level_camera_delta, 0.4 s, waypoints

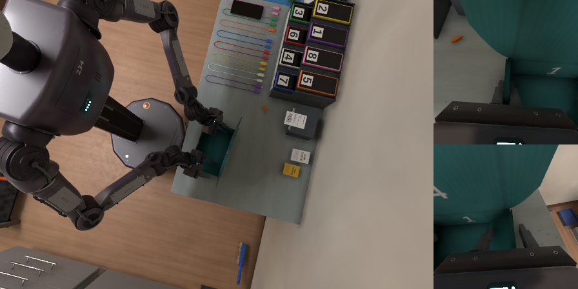R -38 1193 25, 63 74 -24, -35 -1 -94, 57. L 33 1221 211, 62 75 -21, -35 2 -94, 9. Base. Camera 1246, -1 99 11, 100 1 0

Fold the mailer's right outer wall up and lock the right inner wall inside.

R500511495485501506462 L502506500501500497496 B500500500
